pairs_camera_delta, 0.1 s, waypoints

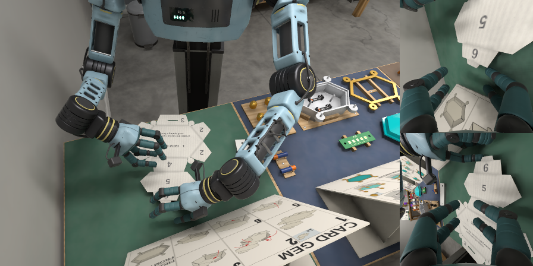R -116 59 643, 72 45 53, -69 53 49, 23, tips 19 -19 131, 19 20 130, -19 20 130, -19 -21 131. L -84 197 601, -75 46 47, 65 40 65, 64, tips 18 40 131, 19 -40 131, -19 -40 131, -19 40 131. Base. Camera 654, 2 -57 -82

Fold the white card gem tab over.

R: position x=+7 y=+34 z=-10 rotation rx=-3.8 ry=-2.5 rz=+2.2 grip=+1 thumb thumb_x=+0 thumb_y=-1 thumb_z=+0 index index_x=+0 index_y=+0 index_z=+1 middle middle_x=+0 middle_y=+0 middle_z=+1 ring ring_x=+0 ring_y=+0 ring_z=+1 | L: position x=-19 y=-1 z=+1 rotation rx=-0.1 ry=+0.0 rz=-0.1 grip=+1 thumb thumb_x=+0 thumb_y=+0 thumb_z=+0 index index_x=+0 index_y=+0 index_z=+0 middle middle_x=+0 middle_y=-1 middle_z=+1 ring ring_x=+0 ring_y=+0 ring_z=+0 | base forward=+0 left=+0 turn_left=+0.0
